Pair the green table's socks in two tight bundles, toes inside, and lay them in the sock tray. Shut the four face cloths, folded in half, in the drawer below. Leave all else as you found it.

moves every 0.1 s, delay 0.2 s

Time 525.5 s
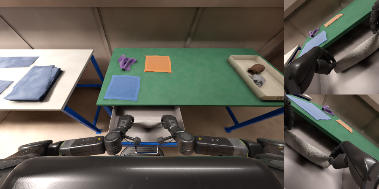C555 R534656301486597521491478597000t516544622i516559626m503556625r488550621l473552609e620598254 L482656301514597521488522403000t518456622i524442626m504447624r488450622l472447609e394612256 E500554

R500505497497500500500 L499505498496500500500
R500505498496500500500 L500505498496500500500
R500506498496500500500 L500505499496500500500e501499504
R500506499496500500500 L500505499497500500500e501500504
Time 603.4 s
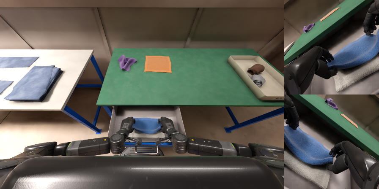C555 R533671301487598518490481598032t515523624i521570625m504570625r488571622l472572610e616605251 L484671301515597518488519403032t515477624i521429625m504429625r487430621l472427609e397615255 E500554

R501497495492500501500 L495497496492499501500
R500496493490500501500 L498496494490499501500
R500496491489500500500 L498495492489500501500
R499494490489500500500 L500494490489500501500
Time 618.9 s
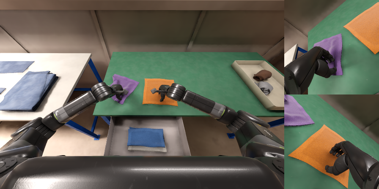C555 R534639344491600500503500600047t515515624i521577625m504578626r487577622l472580610e606598280 L465636342509600499493500400028t515474624i521432625m504430625r487431621l472430609e392602274 E500554

R529495516501497501500 L535495514501504500500
R531496517501497501500 L541496516501504499500l500499500
R532497517501498501500e518483492 L544496518501504499500e535503526
R530497517502498501500 L545497519501504499500e536501526
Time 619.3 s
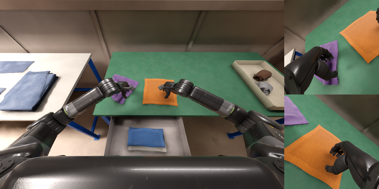C555 R543637349490600501499499600046t515517625i521577625m504577626r487577622l472580610e612594277 L476634346510599500488501401046t514483624i521423625m504423625r487422622l473420609e400603281 E500554

R529497517502498501500 L544497519501504499500
R524498515501498501500 L540499519501503499500
R520499513501498501500 L537499519501503499500
R514502512 L535504521
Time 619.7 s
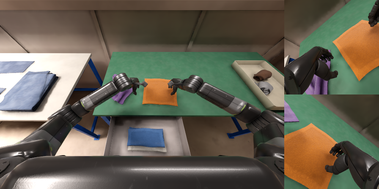C555 R554637355489599502496497600046t515517625i521577625m504577626r487577622l472580610e617588274 L493633353511599500483502402046t514484624i521423625m504423625r487422622l473420609e414604291 E500554

R512505511 L533510523
R508509509 L527516521
R505512506 L519520515
R502515502 L509522507
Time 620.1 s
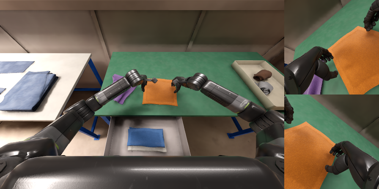C555 R560638360488599503495497600046t515517625i521577625m504577626r487577622l472580610e619586274 L506635362512599500481502402046t514484624i521423625m504423625r487422622l473420609e427604297 E500554

R500514500 L502520502
R499509499 L499512499
hold
R499499499 L499500499
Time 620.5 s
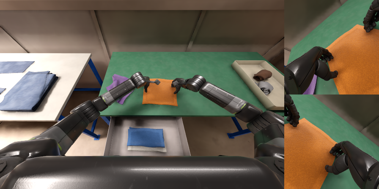C555 R561644361488599503495497600046t515517625i521577625m504577626r487577622l472580610e617588274 L510643365512599500481502402046t514484624i521423625m504423625r487422622l473420609e433605297 E500554

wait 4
R499499500 L498498499
hold
Rt499499499
hold
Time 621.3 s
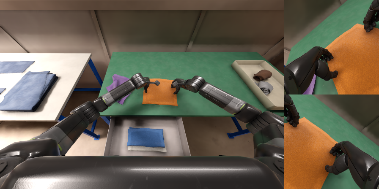C555 R561644361488599503495497600046t515517625i521577625m504577626r487577622l472580610e617589274 L510644365512599500481503402046t514484624i521423625m504423625r487422622l473420609e433606296 E500554

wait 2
R499499499t500500501 L499500499
R498500499 L499501499
R498501499 L499502499
R499502499 L499502500
R499503499t501501500m499501500 L499502500t501500500
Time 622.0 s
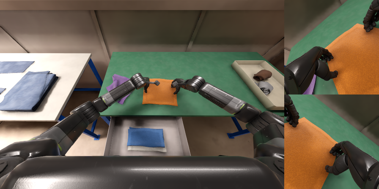C555 R561644362488599503495496600046t515516625i521577625m504577625r487577622l472580610e617589274 L510644365512599500481503402046t515484624i521423625m504423625r487422622l473420609e433606296 E500554

L499502499
hold
hold
hold
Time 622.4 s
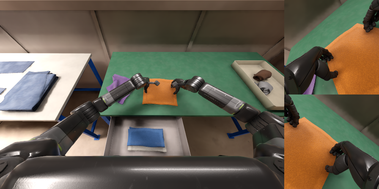C555 R561645362488599503495496600046t515516625i521577625m504577625r487577622l472580610e617589274 L510645365512599500481503402046t515484624i521423625m504423625r487422622l473420609e434606297 E500554

Rt501500499m500501500
Lt501500501
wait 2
Rt501502500i500498500m500498500r500498500l500499500 Lt501498500i500503500m500502500r500502500l500502500
R499502498t501504500m500499500r500495500l500494500 L499503499t501494499r500506500l500506500
Rt501514499i499493499m500497500 L499503498t501487497i500507499m500504499r500506500l500506500
R499502497t502525495i499487498m500494499r500496500 L499502497t501478495i500510498m500506499r500505500l500505500
R500502496t503532490i499483496m500490498r500497500l500497500 L499502496t502475493i500513497m500508498r500503500l500503500
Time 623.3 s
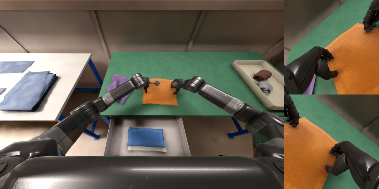C555 R561645362488599503495496600044t515517624i521576625m504576625r487575622l473578610e617589274 L510645365512599500481503402043t515482625i521425625m504424625r487425622l473423609e434606297 E500554

R500502496t502524491i500486496m500490498r500495500l500495500 L499502496t502480494i500512498m500508499r500504500l500504500
R500502496t501511497i500491498m500492499r500493500l500493500 L499502496t501489497i500509499m500506500r500505500l500505500
R499501496t500502501i500494500r500494500l500494500 L498501496t500497500m500504500r500505500l500505500
R499502495t499500501m500497501r500495500l500495500 L498502495t499499501i500505499m500504500r500505500l500505500
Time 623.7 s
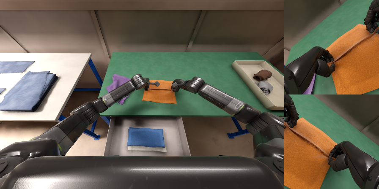C555 R561645361488599503495496600004t517545617i520562623m504567623r488570622l473572610e617589273 L510645364512599501481503402007t517457618i521437623m504432623r487431621l472429609e433606296 E500554

R499502495t499499501i500495499m500497501r500495500l500495500 L499503495t499500501r500505500l500505500
R500503495t499499501i500496499r500496500 L499503495m500503500
R500503495t499499501r500497500l500497500 L499503495m500503500r500503500l500503500
R500503495t500502500i500494499m500498500r500498500 Lt500495499i499505499m500504500
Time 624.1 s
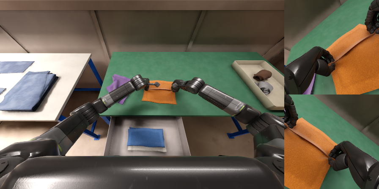C555 R561645360488599504495496600003t517544619i520561624m504563623r488563622l473564610e617589273 L510645363512599501481503402005t517457620i521438624m504435624r487437622l472435609e433607295 E500554

R500503495t500508497i500492498m500496500r500498500l500498500 L499503496t500488495i499509498m500506499
R500503495t501513495i500490497m500495499 L498503495t501484492i499512496m500507498r500501500l500501500
R499504495t502518492i500487495m500494498r500498500l500498500 L498504495t501480490i500514495m500508497r500502500l500502500
R499504495t502519491i499486495m500494498 L498504495i500515495
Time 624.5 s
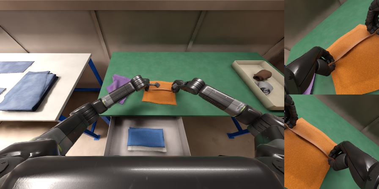C555 R561645359488599504495496600003t517542620i521560624m504561624r488559621l473561610e618589272 L510645363512599501481503402004t517457621i521439624m504437624r487440622l472438609e433607295 E500554

R500503495t502521490i499484494m501493498r500498500l500498500 L498503496t501480490m501508498r500502500
R500503495t502521489i499483494m501492498 L498503495t501479490i499516495r500502500l500501500
R500504495t502521489r500498500l500498500 L498504495t501479489i499516494m501509497l500501500
R500504495t502522488i499482493m500492497r500498500 L498504495t501478489i499517494m500509497r500502500l500502500
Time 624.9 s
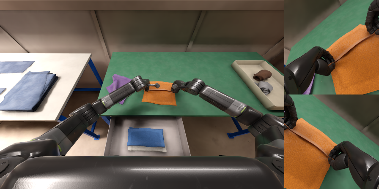C555 R561645358488599504495495600001t517544621i521560624m504560624r488557621l473559610e618589272 L510645361512599501481503402002t518456620i521440624m504439624r487442622l472440609e432608295 E500554

Ri499481493m500492497r500498500l500498500 Lt501477488i499518493r500502500l500502500
Rt502523488 Lm500509497r500502500
R500503498 L498504498m500510497r500502500l500501500
Rm500491497r500499500
